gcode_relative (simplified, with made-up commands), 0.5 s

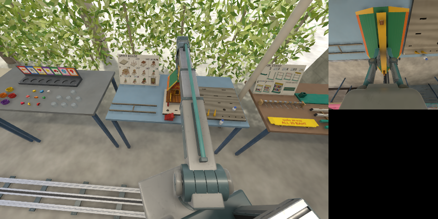R 790 -261 296, 0 0 -100, -42 -91 0, 15. Base. Camera 25 144 909, 58 -21 -79, -34 -94 0

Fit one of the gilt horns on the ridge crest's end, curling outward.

G91 G1 X0.0 Y0.0 Z3.0 A0.0 B0.0 C0.0 S29.9
